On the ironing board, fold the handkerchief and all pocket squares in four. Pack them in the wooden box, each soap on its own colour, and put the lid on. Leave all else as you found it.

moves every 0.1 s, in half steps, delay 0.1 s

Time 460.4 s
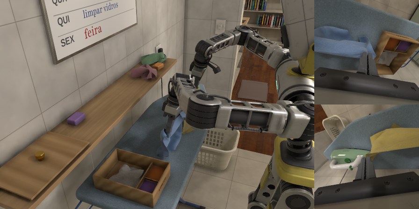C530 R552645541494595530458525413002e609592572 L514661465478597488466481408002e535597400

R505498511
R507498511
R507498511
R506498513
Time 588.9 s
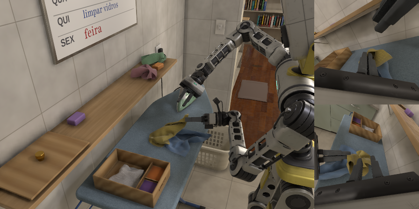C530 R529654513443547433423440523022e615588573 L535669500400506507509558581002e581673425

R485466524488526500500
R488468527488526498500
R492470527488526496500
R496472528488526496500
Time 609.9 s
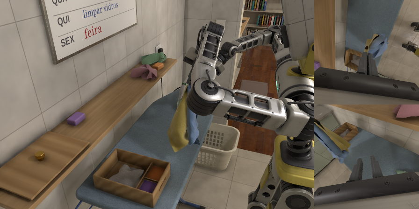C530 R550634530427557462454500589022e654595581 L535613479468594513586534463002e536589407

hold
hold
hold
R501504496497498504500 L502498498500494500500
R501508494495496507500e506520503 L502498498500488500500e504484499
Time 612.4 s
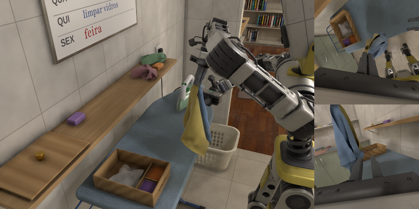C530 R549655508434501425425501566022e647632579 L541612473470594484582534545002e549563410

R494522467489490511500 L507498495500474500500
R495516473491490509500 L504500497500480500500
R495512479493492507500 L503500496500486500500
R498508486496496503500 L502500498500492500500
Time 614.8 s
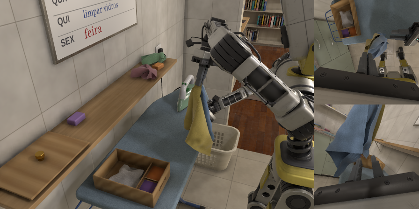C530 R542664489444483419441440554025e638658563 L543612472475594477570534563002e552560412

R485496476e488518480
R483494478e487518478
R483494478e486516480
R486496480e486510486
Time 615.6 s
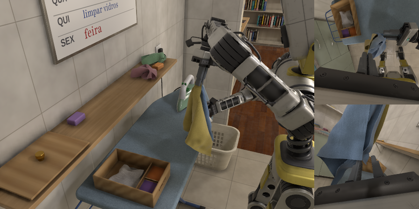C530 R537662481444482419441440554025e633663556 L543612472475594477570534563002e552560412

R500500500
hold
hold
hold
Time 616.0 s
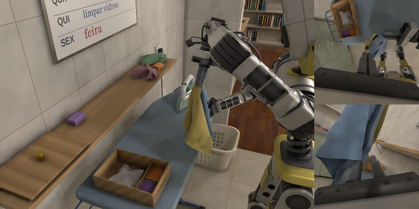C530 R537662481444482419441440554025e633663556 L543612472475594477570534563002e552560412

hold
hold
hold
hold
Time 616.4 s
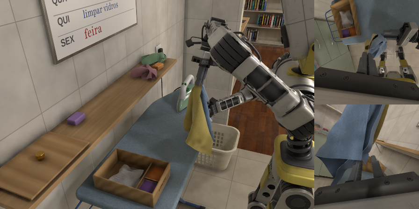C530 R537662481444482419441440554025e633663556 L543612472475594477570534563002e552560412

hold
hold
hold
R500500500500500500494
hold
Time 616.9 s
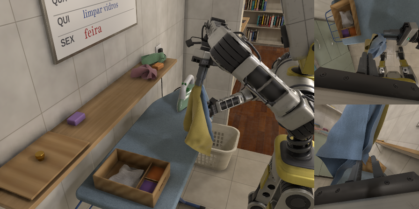C530 R537662481444482419441440554025e633663556 L543612472475594477570534563002e552560412

hold
R500500500500500500494
hold
R500500500500500500496
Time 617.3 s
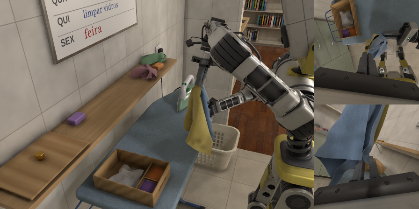C530 R537662481444482419441440554013e633663556 L543612472475594477570534563002e552560412

hold
R500500500500500500497
hold
R500500500500500500497
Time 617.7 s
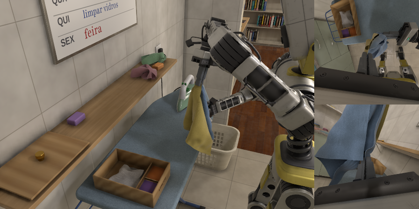C530 R537662481444482419441440554002e633663556 L543612472475594477570534563002e552560412

hold
hold
R500500500500500500504
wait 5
R501498504503500496500 L500500498500502500500
R505498509505498493500 L500502498500506500500
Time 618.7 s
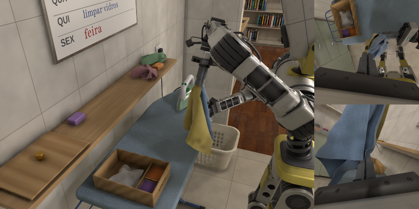C530 R537662482443483419441440554002e633663556 L543612472475594477570534563002e552560412

R510498513508498487500 L500504498498510500500
R512496516510498483500 L502506498498514500500
R516496518513498481500 L503506496498516502500
R515494520513496479500 L503506496500516502500
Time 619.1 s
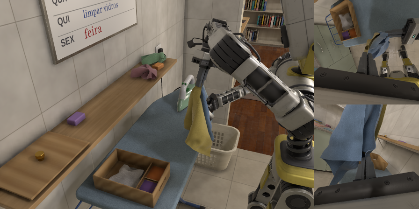C530 R539661485443494418434443549002e633657563 L543613471473594478575535556002e551560411

R515494520513496478500 L503508496500516500500
R517494520513498478500 L503508496500518498500
R517494520513500479500 L501508496500518498500
R517494520513498479500 L503510496500516500500
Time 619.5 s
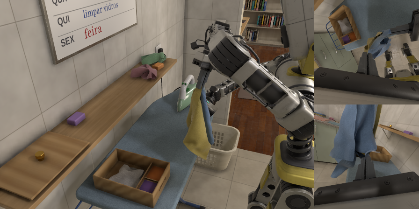C530 R543660489445511417425450543002e633643573 L543615470470594482582535546002e550561409

R515494520513498479500 L503510496502516500500
R515492520513502479500 L503510496506518499500
R518492518513504479500 L503510496510518497500
R518492518515504482500 L504510497513518496500e495510465
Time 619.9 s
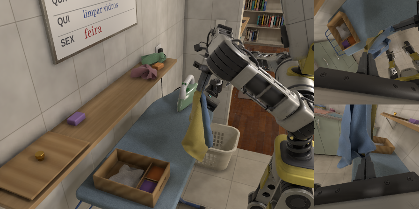C530 R547658493447527419418459540002e632628579 L544617470468594489587533536002e549563405

R517490520515506482500 L504510497513520494500e495512461
R517490520513506481500 L504510497515520496500
R518490518512506483500 L503512496515518496500
R520490519514506484500 L503512494515518494500
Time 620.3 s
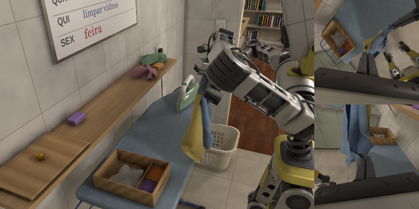C530 R551657498449542425415466539002e633613581 L545619469471596504593527526002e547566397

R520490519514508484500 L505512495517520494500
R518490518514508484500 L505512495517520494500
R518488516514508484500 L504512497517520494500
R518486516514508484500e509452493 L504512497517520496500
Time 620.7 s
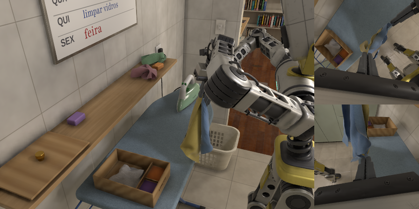C530 R555654502450555433413472541002e634598581 L546622468477596519597520515002e545572387

R518486516516508484500e513470496 L506512497517520496500
R518486515516506484500e512480498 L506512497515520496500
R517486512516506486500e508484497 L506512497515520496500
R515484512516508488500e506488497 L506512497514520498500
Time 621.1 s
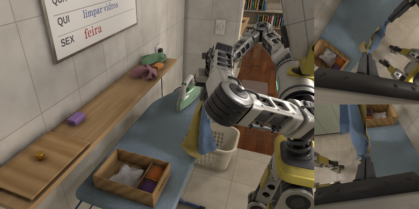C530 R559651505454568443412477543002e636591580 L547625467484593533599516502002e544579378

R517482510520506488500e504490499 L504512497514518500500
R517480510521504491500e499490496 L504512497512518502500
R515480508523504491500e494486497 L506514497510520503500
R515478508523504493500e493476493 L506514499510520503500
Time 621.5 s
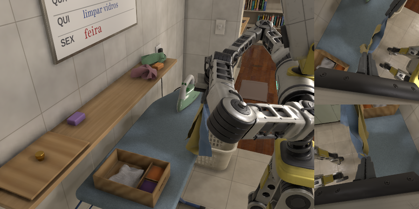C530 R563647507458579456413477543002e638588580 L548627466490589544598516489002e545585371

R515476508523502493500 L506514497510520503500
R515474508523502493500 L504514497509520505500
R515472508525502493500 L504516497509520505500
R515470506525502493500 L506516499509520505500
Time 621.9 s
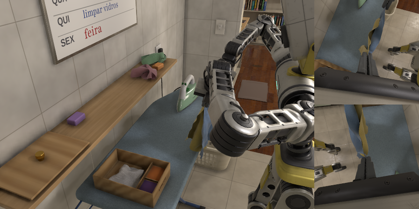C530 R566642509461588472412475541002e636582577 L549631466494585552595521476002e546590366

R516472504523502493500 L506514499509518505500
R514474504521502493500 L506514497507516505500
R510480503517502494500 L504510499505512505500
R506486503510502497500 L502506500506510503500
